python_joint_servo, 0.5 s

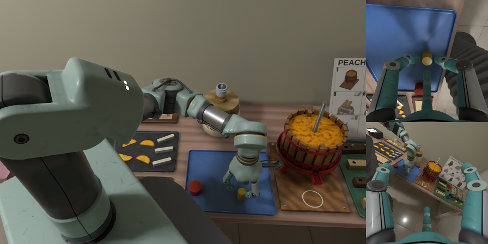R joints 6 63 45 125 -84 97 -132, 341 -319 1214, 47 82 -33, 84 -52 -11, 142, tips 0 -82 147, 71 41 147, -71 41 147. L joints 69 27 -86 108 -145 110 -54, 432 84 844, 0 0 -100, -17 -99 0, 36, tips 0 26 147, 22 -13 147, -23 -13 147. Torso joints 384. Base. Camera 38 -217 1606, 39 60 -70, 79 -60 -7
right.servo_j([0.098, 1.091, 0.787, 2.184, -1.472, 1.690, -2.296])
right.gripper.move(0.142)
right.move_thumb(0.000, -0.082, 0.147)
right.move_index(0.071, 0.041, 0.147)
right.move_middle(-0.071, 0.041, 0.147)
left.servo_j([1.209, 0.468, -1.505, 1.893, -2.531, 1.926, -0.949])
left.gripper.move(0.036)
left.move_thumb(0.000, 0.026, 0.147)
left.move_index(0.022, -0.013, 0.147)
left.move_middle(-0.023, -0.013, 0.147)
torso.move(0.384)
base.move(0.000, 0.000, 0.000)

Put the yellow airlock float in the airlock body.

left.servo_j([1.178, 0.469, -1.514, 1.879, -2.550, 1.890, -0.944])
left.gripper.move(0.037)
left.move_index(0.023, -0.013, 0.147)
